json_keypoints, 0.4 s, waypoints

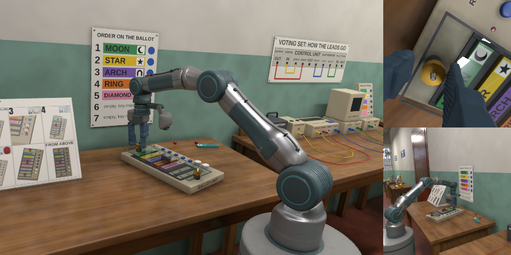R 664 288 67, -7 -5 -100, -79 -61 8, 39. Base. Camera -601 685 551, 86 -42 -28, -41 -91 10
{"arm": {"points": [672.6, 294.0, 186.2, 687.6, 306.3, 64.1, 641.1, 270.2, 69.1]}, "base": [0.0, 0.0, 0.000]}

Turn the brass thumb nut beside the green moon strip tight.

{"arm": {"points": [676.1, 292.6, 185.9, 676.9, 311.8, 63.8, 674.8, 252.5, 69.0]}, "base": [0.0, 0.1, 0.000]}
